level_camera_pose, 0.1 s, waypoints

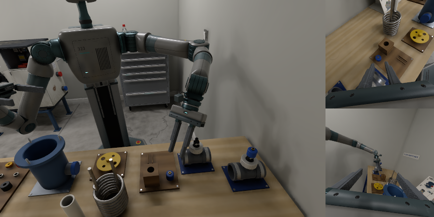R -534 275 573, 99 7 -14, -13 -14 -98, 128. L 31 474 452, -32 84 -44, -80 1 60, 38. Base. Camera 568, -2 53 85, 100 5 0
R367569393599507486487486402128 L508619363468584456420501560038 B500500500

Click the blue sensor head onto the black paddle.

R366569393 L503620361483576437403500526038
